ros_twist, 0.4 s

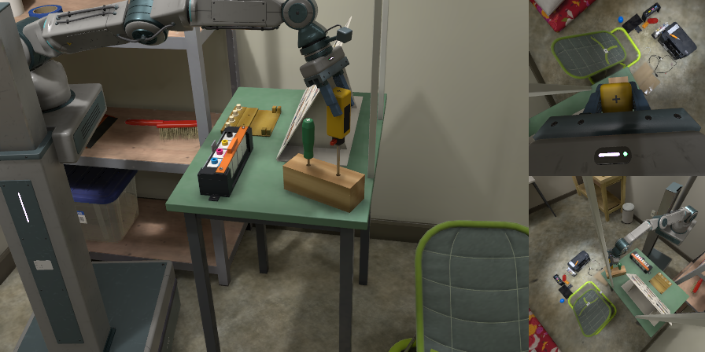R -186 -785 255, -27 -39 -88, -83 56 0, 42. Base. Camera -1382 -698 856, 84 7 -54, 4 -100 -6

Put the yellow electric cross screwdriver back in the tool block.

twist: {linear: {x: 0.000, y: -0.001, z: -0.100}, angular: {x: 0.00, y: 0.00, z: 0.00}}
gripper: {position: 0.032}
cmd_vel: {linear: {x: 0.000, y: 0.000}, angular: {z: 0.000}}
